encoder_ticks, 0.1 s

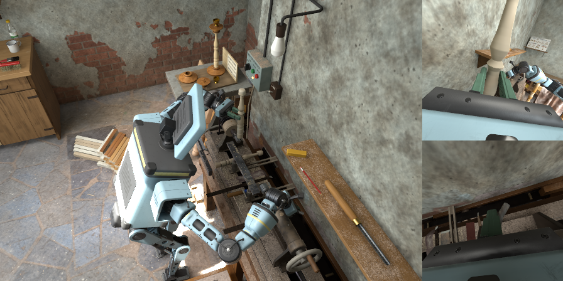R joints 97 66 -54 100 64 -75 35, 617 -420 1058, 65 -2 -76, -7 -100 -3, 0. L joints 106 42 -48 123 63 -41 33, 498 45 1305, 55 -84 2, -84 -55 -1, 27. Torso joints 417. Base. Camera -55 -1105 2450, 22 65 -72, 94 -33 -1
3147,2794,1432,3184,2775,1195,2446,0,3255,2526,1504,3446,2764,1581,2423,27,417,0,0,2048

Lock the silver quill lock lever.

3150,2794,1431,3175,2757,1181,2445,4,3257,2518,1502,3445,2756,1577,2428,0,418,0,0,2047
